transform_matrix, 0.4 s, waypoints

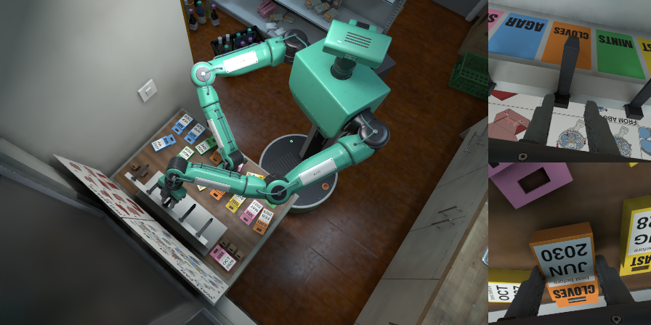R 595 7 51, 37 12 -92, -32 95 0, 55. L 844 10 260, 47 16 -87, -32 95 0, 34. Base. Camera 745 407 1441, -20 -30 -93, -85 53 1
right matrix: -0.871 -0.321 0.372 0.595 -0.297 0.947 0.123 0.007 -0.392 -0.003 -0.920 0.051; gripper: 0.055
left matrix: -0.821 -0.322 0.473 0.844 -0.279 0.947 0.160 0.010 -0.499 -0.001 -0.867 0.260; gripper: 0.034
base: 0.000 0.000 0.000

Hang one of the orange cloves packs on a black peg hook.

right matrix: -0.604 -0.321 0.730 0.631 -0.206 0.947 0.247 -0.007 -0.770 -0.001 -0.638 0.113; gripper: 0.052
left matrix: -0.834 -0.320 0.450 0.723 -0.281 0.947 0.152 0.081 -0.475 0.001 -0.880 0.251
